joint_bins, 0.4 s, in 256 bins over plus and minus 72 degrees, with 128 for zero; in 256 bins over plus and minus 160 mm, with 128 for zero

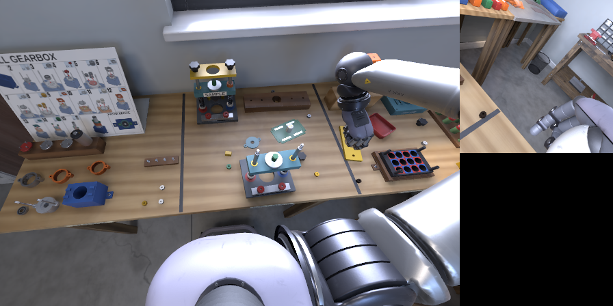R joints 149 60 16 105 110 105 18, 346 -383 171, 4 -21 -98, -99 -17 -1, 25, tips 13 13 105, 13 64 105, 5 36 62, -8 34 55. Torso joints 812. Base. Head -6 63. Camera 113 -9 615, 45 -4 -89, -10 -99 0

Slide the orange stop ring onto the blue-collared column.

128 130 108 115 102 107 102 78 128 128 128 128 129 128 128 128 129 129 128 128 128 128 128 128 128 128
